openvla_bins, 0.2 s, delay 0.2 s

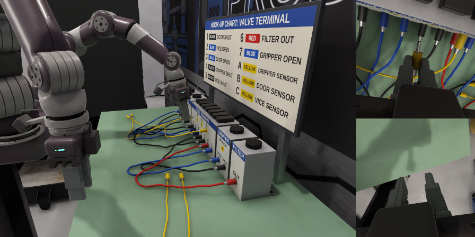R -190 134 449, 1 94 35, 7 35 -94, 30. L 29 -9 923, 23 93 30, 30 23 -93, 13. Base. Camera 448, -1 -94 -35

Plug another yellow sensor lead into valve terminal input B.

128 128 128 128 128 128 81 130 131 130 128 129 128 1 128 128 128
